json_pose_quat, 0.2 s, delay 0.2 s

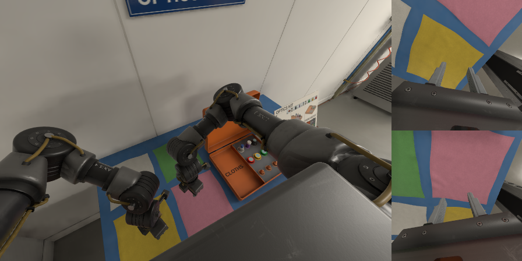R 344 -114 137, 0 0 -100, -93 -37 0, 50. L 275 58 136, -1 0 -100, -93 -38 0, 50. Base. Head -26 49. Camera 121 -34 812, 59 -29 -75, -43 -90 0
{"right": {"position": [0.344, -0.114, 0.137], "rotation": [0.000, 0.829, -0.560, -0.002], "gripper": 0.050}, "left": {"position": [0.275, 0.058, 0.136], "rotation": [0.000, 0.830, -0.558, -0.003], "gripper": 0.050}, "base": [0.000, 0.000, 0.000], "head": [-0.450, 0.851]}

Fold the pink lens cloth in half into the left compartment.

{"right": {"position": [0.343, -0.113, 0.138]}, "base": [0.020, -0.002, -0.174]}
